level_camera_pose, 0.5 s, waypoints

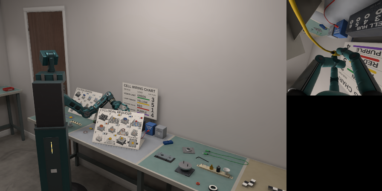R -123 732 1981, 87 46 -15, 27 -19 94, 16, tips 0 22 125, 14 8 156, -10 6 154. Base. Camera 1805, 1 28 96, 100 -3 0
R469683745587546485527481594016t500500500i500500500m500500500 B500500500

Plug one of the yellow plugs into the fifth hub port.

R477713751578561513510467594002i487492494m512494493
